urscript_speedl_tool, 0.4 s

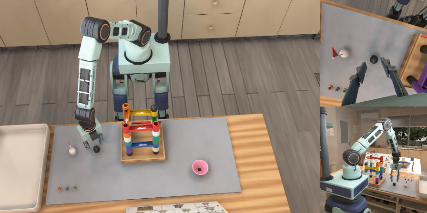R -301 1466 742, 0 100 -1, 83 1 56, 53. Base. Camera 1541, 1 83 55, 100 -1 0

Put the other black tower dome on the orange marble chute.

speedl(in_tool([-0.002, 0.003, 0.086, 0.00, 0.00, 0.00]), a=5)
rq_move(158)
set_base([0.000, 0.000, 0.000])
